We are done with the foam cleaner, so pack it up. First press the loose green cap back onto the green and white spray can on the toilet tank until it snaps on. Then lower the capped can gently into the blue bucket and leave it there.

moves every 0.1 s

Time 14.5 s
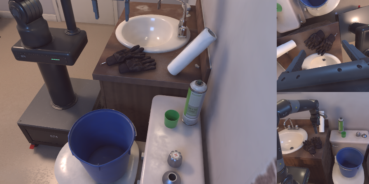C545 R476597452500600500401500516110e391509496

R500500500500500500460
R503505495501502499500
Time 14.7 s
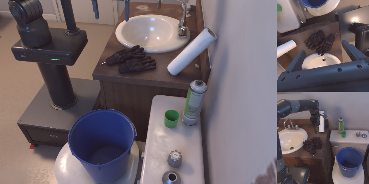C545 R476597452500600500401500516110e391509496

R508513487504505496500
R514522477507508493500
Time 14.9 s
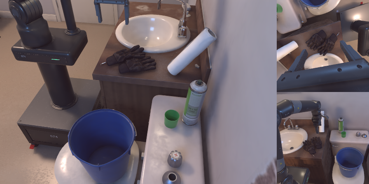C545 R477600450502600502402501519099e393509494

R518528469508510491500
R521533464509512490500
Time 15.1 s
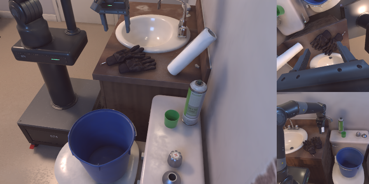C545 R481605444508599507404506526081e397511490

R522535460510513489500
R522537459511514488500
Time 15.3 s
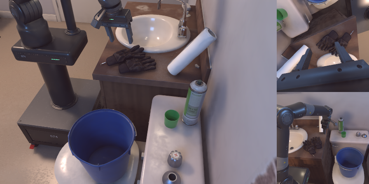C545 R487614433518597515408512537070e402515483

R522537458511515487500
R522537458512515487500
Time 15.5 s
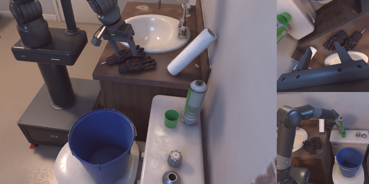C545 R491622425529594520414516548070e407519474

R521537458512515487500
R521537459512516486500
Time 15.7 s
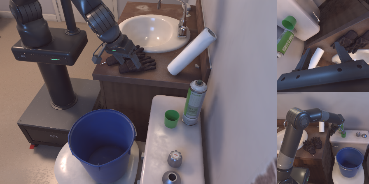C545 R495630417539589524421519558070e410525465

R521537458513517485500
R522537458513518485500
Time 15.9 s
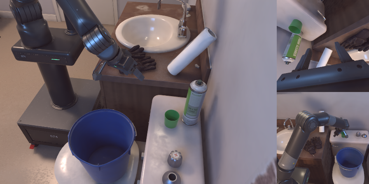C545 R500638408551582527431520569070e411532455

R522537459514518484500
R522535462514519484500
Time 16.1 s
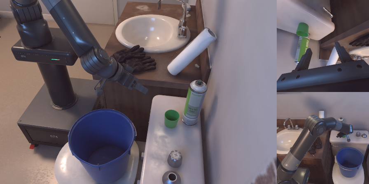C545 R504645400563573527442520579070e412540444

R521533464515519484500
R522530470515519483500e493545460
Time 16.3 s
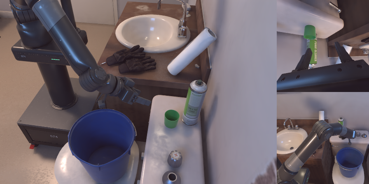C545 R509652393573563526455516588070e411550435

R521528474515519483500e490545463
R520523480514518485500
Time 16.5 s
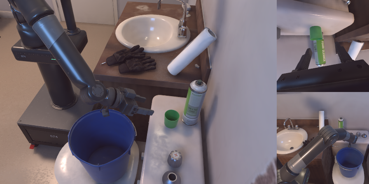C545 R512657389581554523466513593070e409559427

R518519484513517486500
R515514491511514488500
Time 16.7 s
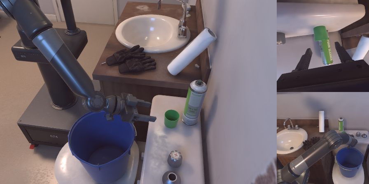C545 R516662385589542516481505598070e407567422

R511510496508511490500
R508504499505507494500
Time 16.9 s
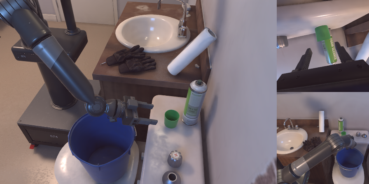C545 R519664385593535511487501599070e405572419

hold
R501499500500501499500
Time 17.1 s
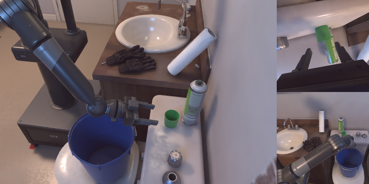C545 R519664384593535511489500599070e404573418

hold
hold
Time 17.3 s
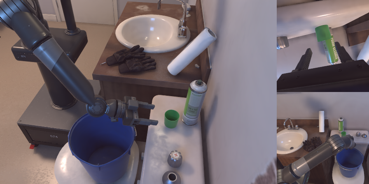C545 R519664384593534510489500599070e404574418

R501500501
R506505502
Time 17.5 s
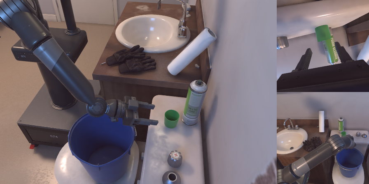C545 R519664384593534510489500599070e404574418

R513511504
R521516505
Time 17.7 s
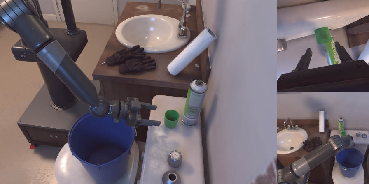C545 R522666385593534510489500599070e406576417

R526518506
R530518506
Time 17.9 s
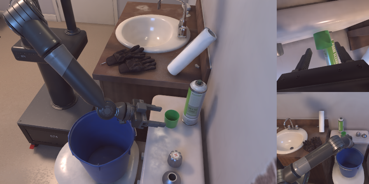C545 R527670386593534510489500599070e410580418

R530517505
R526513504
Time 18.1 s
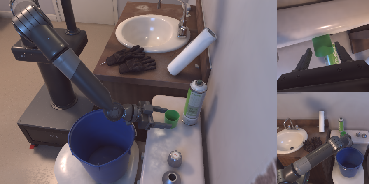C545 R535674388593534511489500599070e414585418

R520509503
R515505501
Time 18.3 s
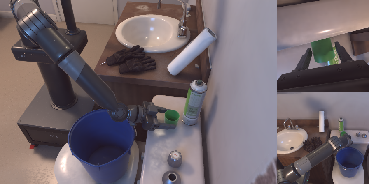C545 R538676388593534511489500599070e418589419

R511504501
R506502500
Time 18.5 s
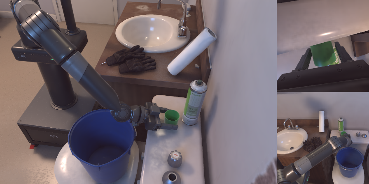C545 R540676388593534510489500599070e419591420

hold
hold
R499500501501500500497
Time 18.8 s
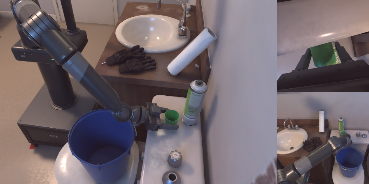C545 R541677388593534510489500599070e420591420

hold
R500500500500500500500
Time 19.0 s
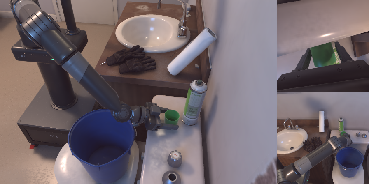C545 R541677388593534511489500599068e420591420

hold
R500499500500500500497
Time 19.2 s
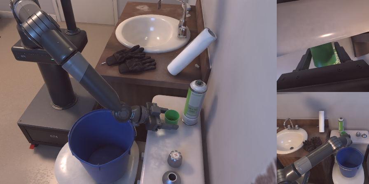C545 R541677388593534510489500599067e420591420

hold
R500499500500500500497
